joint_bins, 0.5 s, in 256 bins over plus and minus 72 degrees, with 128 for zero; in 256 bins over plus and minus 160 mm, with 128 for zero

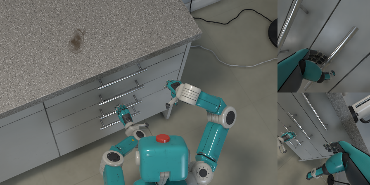R joints 128 52 -54 104 -96 114 -133, 385 -183 825, 0 0 -100, 100 0 0, 63, tips 10 -8 81, 14 69 82, 3 70 83, -8 70 80, -19 69 68. L joints 84 -7 -113 54 -16 -69 120, 527 -64 508, 72 0 -69, -69 0 -72, 31, tips 9 -10 82, 14 -51 82, 3 -51 83, -8 -52 80, -18 -53 72. Torso joints 8. Camera -173 316 2328, 37 -24 -90, -44 -89 6

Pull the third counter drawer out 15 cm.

128 128 128 128 128 128 128 255 128 128 128 128 128 128 128 128 128 128 128 128 128 128 128 126 126 130 122 125 132 128 118 128 126 128 128 130 128 128 130 128 128 130 128 128 130 128 127
